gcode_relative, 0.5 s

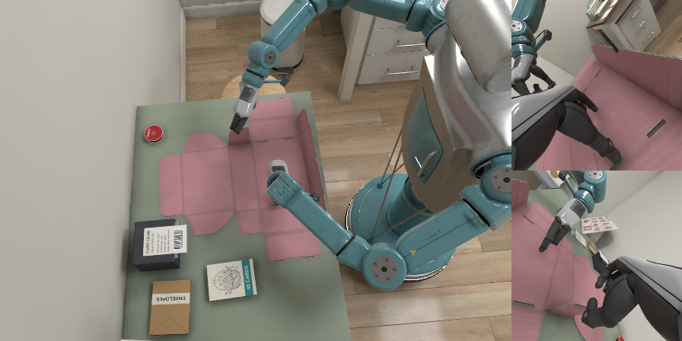R 646 -106 95, 32 20 -93, 37 87 31, 12, tips 17 24 106, 20 59 104, 6 44 74. L 552 51 25, 14 -1 -99, 0 100 -1, 56, tips 16 6 125, 15 -87 125, 6 -44 75. Base. Camera 603 563 1143, 0 -45 -89, -100 8 -4

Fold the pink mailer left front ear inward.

T1 G91 G1 X-33.1 Y12.2 Z15.3 A-9.9 B6.4 C15.8 S49.1
T1 M100 (thumb) 0.5 -15.9 17.7
T1 M100 (index) -2.4 19.0 18.4
T2 G91 G1 X-32.5 Y41.6 Z75.2 A-2.1 B-0.4 C7.3 S50.2
T2 M100 (thumb) 0.4 -2.2 1.1
T2 M100 (index) 0.7 6.8 -4.6
T2 M100 (middle) -0.2 -0.2 -1.6
